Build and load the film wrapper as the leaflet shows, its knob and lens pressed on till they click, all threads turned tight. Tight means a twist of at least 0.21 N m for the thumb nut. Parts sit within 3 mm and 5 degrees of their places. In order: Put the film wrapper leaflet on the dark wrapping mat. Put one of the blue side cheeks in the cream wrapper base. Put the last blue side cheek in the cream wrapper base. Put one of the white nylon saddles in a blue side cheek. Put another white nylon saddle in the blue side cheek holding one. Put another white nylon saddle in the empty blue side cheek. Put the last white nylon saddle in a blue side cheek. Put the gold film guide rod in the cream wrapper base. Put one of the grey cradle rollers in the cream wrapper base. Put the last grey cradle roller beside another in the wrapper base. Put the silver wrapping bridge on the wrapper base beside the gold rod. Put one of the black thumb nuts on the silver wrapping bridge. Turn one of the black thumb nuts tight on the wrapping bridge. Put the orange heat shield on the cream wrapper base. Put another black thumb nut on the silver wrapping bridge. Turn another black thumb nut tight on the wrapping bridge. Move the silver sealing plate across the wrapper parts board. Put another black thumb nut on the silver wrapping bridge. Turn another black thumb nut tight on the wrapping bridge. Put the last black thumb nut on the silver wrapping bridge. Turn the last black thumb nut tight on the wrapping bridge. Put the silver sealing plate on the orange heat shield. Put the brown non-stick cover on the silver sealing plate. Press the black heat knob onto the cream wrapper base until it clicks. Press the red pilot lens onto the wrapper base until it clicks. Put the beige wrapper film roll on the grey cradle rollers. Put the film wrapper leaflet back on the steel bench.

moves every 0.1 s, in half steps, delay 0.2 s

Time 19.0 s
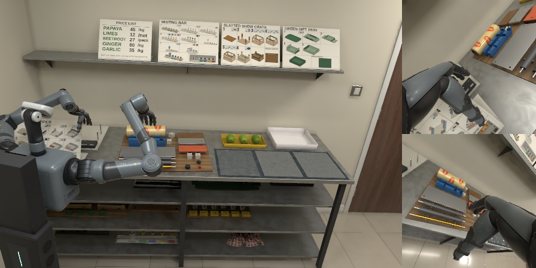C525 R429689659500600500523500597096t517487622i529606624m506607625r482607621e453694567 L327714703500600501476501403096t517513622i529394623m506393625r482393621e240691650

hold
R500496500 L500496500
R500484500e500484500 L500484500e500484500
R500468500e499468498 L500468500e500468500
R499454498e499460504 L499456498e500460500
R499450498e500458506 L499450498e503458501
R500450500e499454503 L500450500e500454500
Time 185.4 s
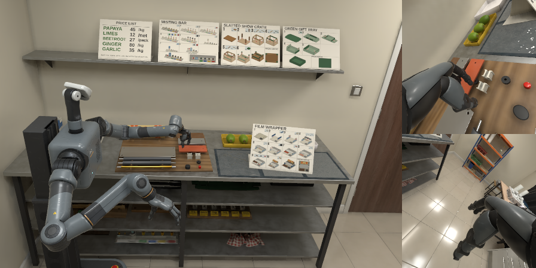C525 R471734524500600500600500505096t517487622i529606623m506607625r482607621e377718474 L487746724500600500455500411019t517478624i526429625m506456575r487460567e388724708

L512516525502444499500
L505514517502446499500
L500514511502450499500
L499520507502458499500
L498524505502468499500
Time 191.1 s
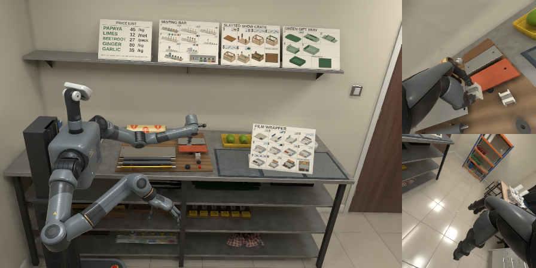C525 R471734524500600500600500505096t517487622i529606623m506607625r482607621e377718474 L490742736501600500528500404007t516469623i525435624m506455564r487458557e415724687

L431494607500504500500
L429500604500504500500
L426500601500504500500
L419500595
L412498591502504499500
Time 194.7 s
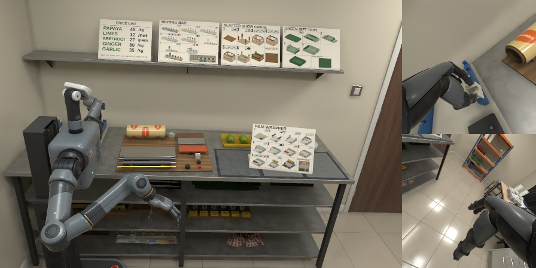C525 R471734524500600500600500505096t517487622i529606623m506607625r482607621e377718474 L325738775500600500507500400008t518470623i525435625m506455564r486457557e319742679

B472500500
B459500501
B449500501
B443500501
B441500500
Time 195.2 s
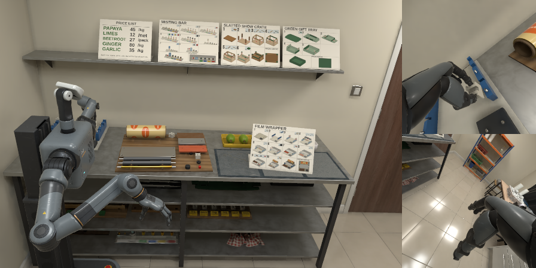C525 R458734524500600500600500505096t517487622i529606623m506607625r482607621e367718473 L312738775499600500507500400008t518470623i525435625m506455564r486457557e308742679

B443500500
B448500501
B457500501
Lt505469487 B470500500
L506500500500500500500 B485500500
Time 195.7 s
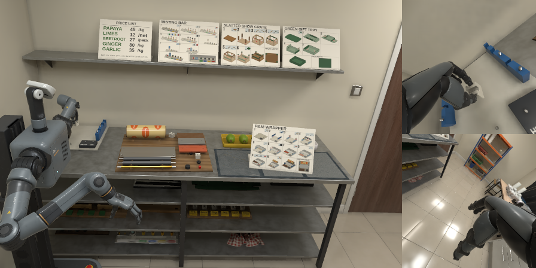C525 R428734523500600500600500505096t517487622i529606623m506607625r482607621e336718472 L281738773500600500507500400008t518470623i525435625m506455564r486457557e277742677

B496500506
B500500521
L503498501 B501500539
R497498503 L492500501 B500500553
B500500554
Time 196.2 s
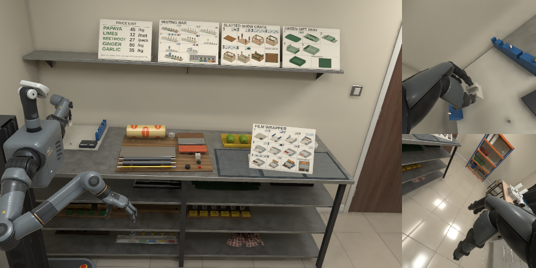C525 R425734527500600500600500509096t517487622i529606623m506607625r482607621e331718472 L270738772500600500511500401008t516469623i525435624m506455564r486457557e267742676

B500500544
B500500526
R504502497
R499500496 L504498499
hold
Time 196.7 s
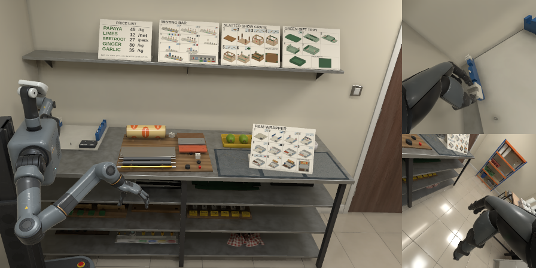C525 R433734548500600499597500524096t517487622i529606623m506607625r482607621e351718480 L241739766500600500526500403007t516469623i525435624m506455564r486457557e253742670

hold
R500500500
hold
Lt509469487
hold
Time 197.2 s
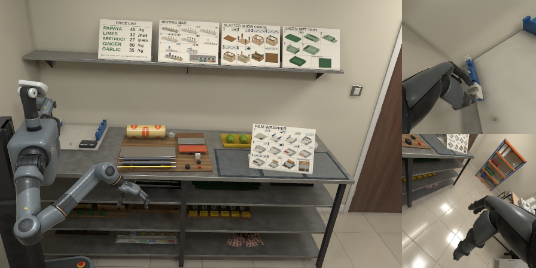C525 R433734547500600500597500523096t517487622i529606623m506607625r482607621e350718480 L242739766500600500526500403007t516469623i525435624m506455564r486457557e254742670

hold
L496500519
L489502539
L484504564500500502500
L478506586
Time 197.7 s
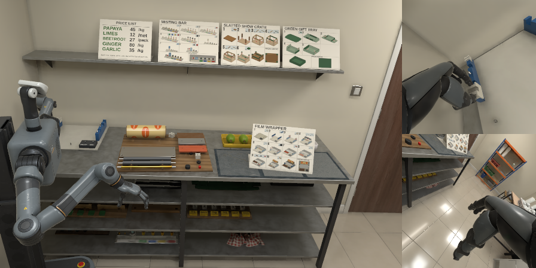C525 R433734547500600500597500523096t517487622i529606623m506607625r482607621e350718480 L242738769500600500526500403008t517470623i525435625m506455564r486457557e254741671

L473506605
L468506618502500502500
L469506622503500504500
L470510618
L475526592505498503500
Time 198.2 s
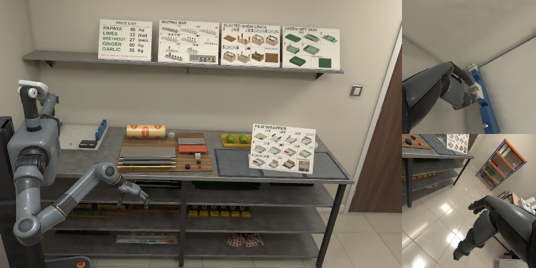C525 R433734547500600500597500523096t517487622i529606623m506607625r482607621e350718480 L235740795499600499526499403008t517470623i525435625m506455564r486457557e253730689

L484540562
L490540532
L496530511
L500518500502500502500
hold
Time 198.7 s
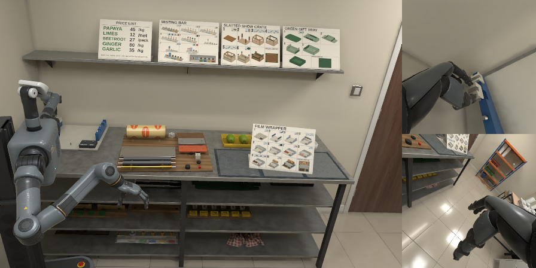C525 R433734547500600500597500523096t517487622i529606623m506607625r482607621e350718480 L230749813498600500526500403008t517470623i525435625m506455564r486457557e260715705

L500500500
hold
hold
L500500500
hold
Lt506469487
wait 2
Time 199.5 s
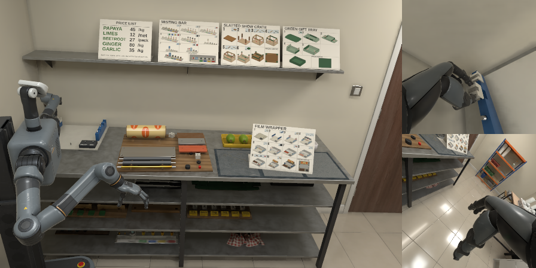C525 R433734547500600500597500523096t517487622i529606623m506607625r482607621e350718480 L230750813498600501526501403008t517470623i525435625m506455564r486457557e260716705

hold
L502498500
hold
hold
hold
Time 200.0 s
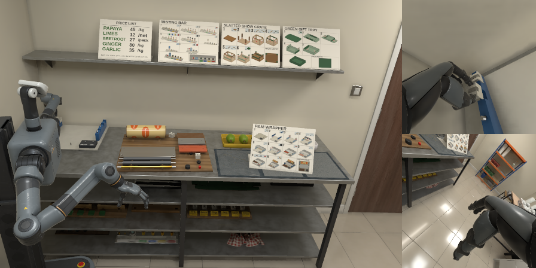C525 R433734547500600500597500523096t517487622i529606623m506607625r482607621e350718480 L230750813498600501526501403008t516469623i525435624m506455564r486457557e260716705

L500504500500498500500
L502510500502494500500
L502512500502492498500
L502512500502494498500
L500512500502496500500
L500512498
